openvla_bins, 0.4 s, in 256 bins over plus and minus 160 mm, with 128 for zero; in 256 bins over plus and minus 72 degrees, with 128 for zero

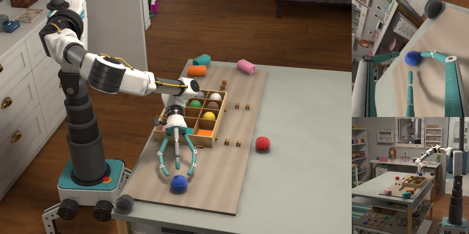R 7 184 1673, 4 90 -43, 2 43 90, 72, tips 0 -42 200, 36 21 199, -37 21 199. Base. Camera 1158, -4 -83 -56

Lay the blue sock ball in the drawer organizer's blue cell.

129 132 106 196 132 130 105 128 128 128 128 128 128 128 128 128 128 128 128
